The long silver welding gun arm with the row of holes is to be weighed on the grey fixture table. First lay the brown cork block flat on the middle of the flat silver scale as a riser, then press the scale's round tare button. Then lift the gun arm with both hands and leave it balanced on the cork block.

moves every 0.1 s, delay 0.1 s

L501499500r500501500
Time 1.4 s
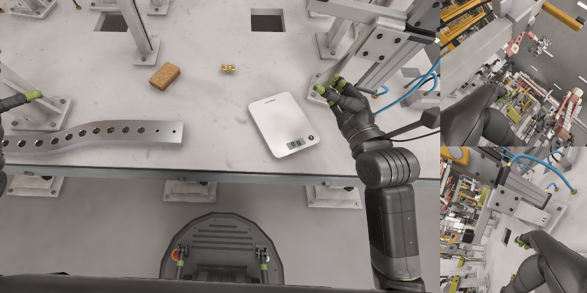C567 R563594329436495577568543560096t515488623i521606624m504606625r487607622l472604602e586621208 L403567315572485568567542439096t515512623i521394624m504394625r487393622l472396602e385593192

L503503504498499501500t500494501i500506501m500506500r500506500l500504502
L507508509496498502500t500492501i500509501m500505500r500507500l500505503
L512514516493497503500t500488503i500507502m500505500r500506500
L515519522490496504500t500497500i500502500r500502500l500499499
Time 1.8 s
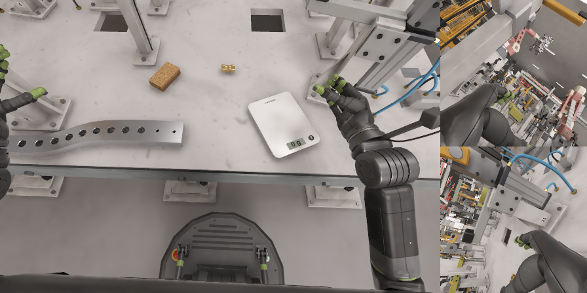C567 R562594329436495577568542560096t515488623i521606624m504606625r487607622l472604602e586621208 L405571318570490570567541438088t515504625i521402626m504399625r487400622l472400605e386596194

L519525528487494505500t500498500i500502500m500505500r500504500l500502501
L523530533485493506500i500499500m500501500l500503502
L526533536483493506500t500484501i500507501m500506500l500502501
L527533537482493507500t500500499i500501500m500502500
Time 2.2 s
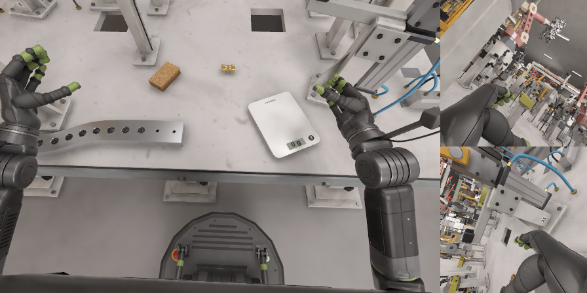C567 R562594329436495577568542560096t515488623i521606624m504606625r487607622l472604602e586621208 L413583331564509576570533437082t515500625i521403626m504402625r488403621l472403606e392607205

R501499501 L527534538482492507500t500492501i500504500m500503500
L526534538482492507500t500508499i500497499e529527545
L526534538482492507500e529522547
L525534538482492507500
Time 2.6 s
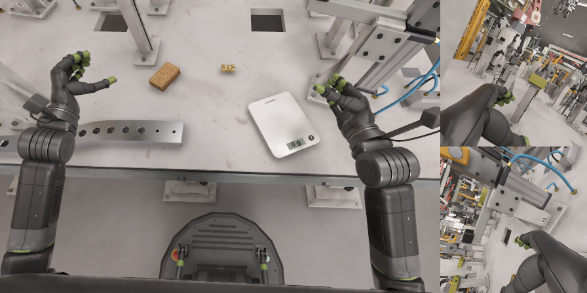C567 R563594329436495577568543560096t515488623i521606624m504606625r487607622l472604602e586621208 L423598347554534577574524437079t515499625i521405626m504405625r488404622l472403606e404618222

L526534538483492507500
L526534538483493507500
L526534538482493507500m500499500
L526534538482492507500
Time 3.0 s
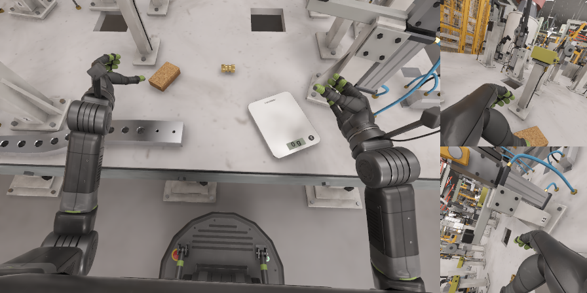C567 R563594329436495577568543560096t515488623i521606624m504606625r487607622l472604602e586621208 L433613362542556571578517440082t515502625i521404626m504405625r488404622l472403606e418623242

L525531535484493506500e532495546
L523527530486494505500e518490541
L517521524489495505500e509488534
L512516519491496504500e506489528
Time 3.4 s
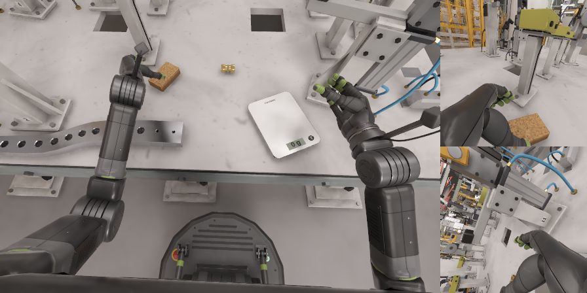C567 R562594329436495577568543560096t515488623i521606624m504606625r487607622l472604602e586621208 L442625374531573561582512444082t515502625i521404626m504404625r488404622l472403606e427620258

L508510512494498502500e503492519
Le500495509
hold
hold
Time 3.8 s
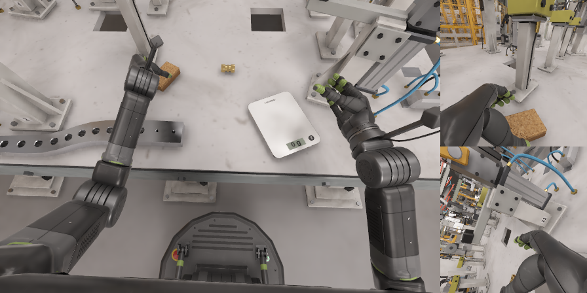C567 R562594329436495577568543560096t515488623i521606624m504606625r487607622l472604602e586621208 L444628377529576558583510445082t515502625i521404626m504404625r488404622l472403606e428618263

hold
hold
R500499499
L499498500
hold
L499498499
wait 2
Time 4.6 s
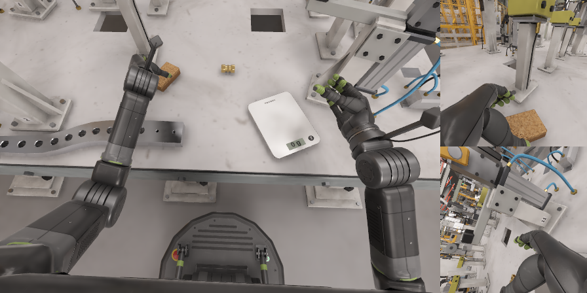C567 R563594329436495577568543560096t515488623i521606624m504606625r487607622l472604602e586621207 L443628377529576558583510445082t515502625i521404626m504404625r488404622l472403606e428618263

hold
L501505502
L502513505
L504519507e500498504
L504520507e494496506
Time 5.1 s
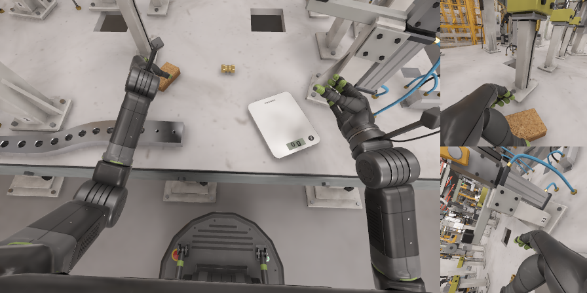C567 R563594329436495577568543560096t515488623i521606624m504606625r487607622l472604602e586621208 L444632379529576558583510445082t515502625i521404626m504404625r488404622l472403606e428618264

L502517506e495497505
L502514504e500499503
L502510503e503500502
L502508502e503500501
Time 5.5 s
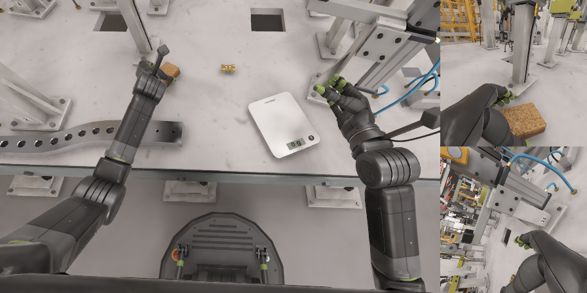C567 R563594329436495577568543560096t515488623i521606624m504606625r487607622l472604602e586621207 L445639381529576558583510445082t515502625i521404626m504404625r488404622l472403606e428617265

Le502500501
hold
hold
L499499499t500495500i500504500m500506500r500506500l500503501
Lt500489500i500510500m500511500r500511500l500508503
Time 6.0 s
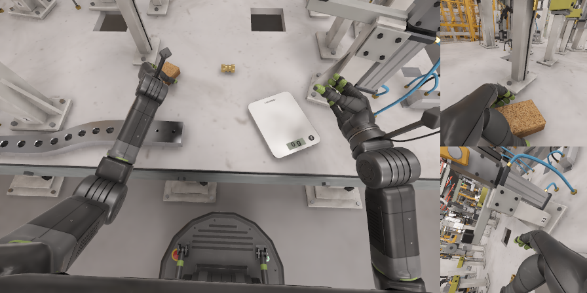C567 R563594329436495577568543560096t515488623i521606624m504606625r487607622l472604602e586621207 L446640381529576558583510445082t515502625i521404626m504404625r488404622l472403606e428617265

Lt500489500i500511500m500512500r500512500l500508503
Lt500491500i500510500m500505500r500505500l500510502
Lt500497500i500503500m500505500r500505500
Lt500501500i500499500m500501500r500504500l500505500
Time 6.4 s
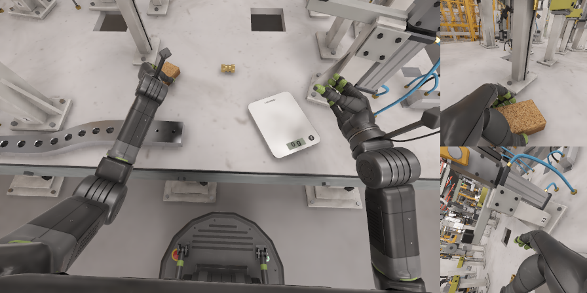C567 R563594329436495577568543560096t515488623i521606624m504606625r487607622l472604602e586621207 L445640381529576558583510445061t515491625i521415626m504415625r488415622l472412609e428617265

Lt500487499i500505499m500504499r500505500l500503500
Lt501473496i500513499m500506499
Lt502464492i500518498m500509498r500505500
Lt501470495i500516499
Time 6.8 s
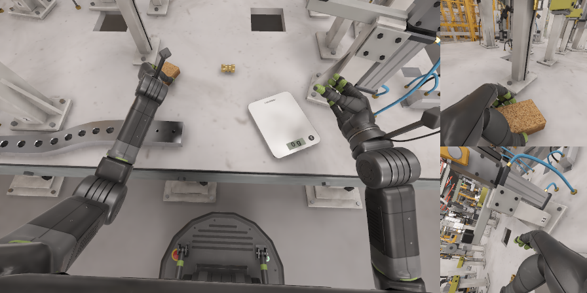C567 R563594329436495577568543560096t515488623i521606624m504606625r487607622l472604602e586621207 L445640381529576558583510445057t516489624i521416625m504417625r487418622l472418609e428617265

L500495499t501474496m500511499
L501487499t500480497i500513499m500508499r500504499
L502478499t499485498i500509499m500506499r500502500
L504471498t499489499i500507500m500504500l500499500
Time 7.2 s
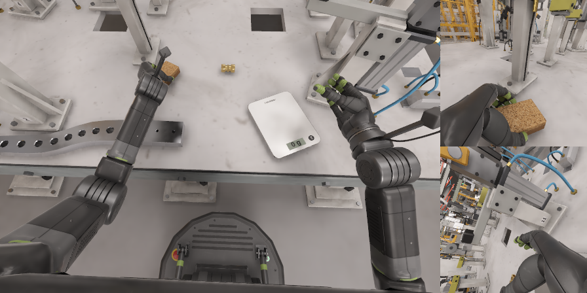C567 R563594329436495577568543560096t515488623i521606624m504606625r487607622l472604602e586621207 L446638381529576558583510445057t516489625i521417626m504418625r487419622l472418609e428616265

L508470496t499491500i500505500m500503500
L512472494t499493500i500504500
L511480494
Lt500488499i500505499m500504499
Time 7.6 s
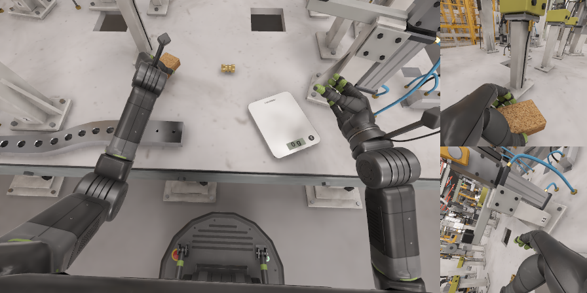C567 R563594329436495577568543560096t515488623i521606624m504606625r487607622l472604602e586621207 L449627380529576558583510445058t515491625i521417626m504418626r487419622l472417610e430616267

L501497499t500483498i500507499m500505499
Lr500502499e497498501
hold
L499498499t500486499
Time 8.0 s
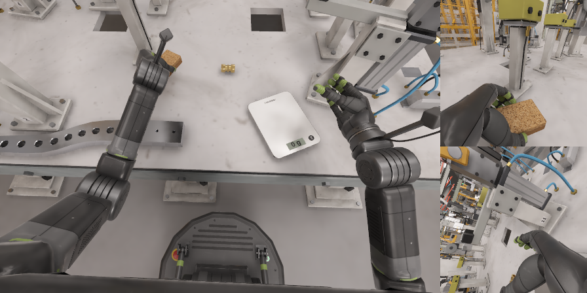C567 R563594329436495577568543560096t515488623i521606624m504606625r487607622l472604602e586621207 L450626379529576558583510445057t515490624i521417625m504418625r487419622l472417610e429616267

L501498498t500489499i500505500m501504499
L509494495500502500500t500490499
L520491490500504500500r501501500e497499501
L532488485500506500500m500503500e495498501
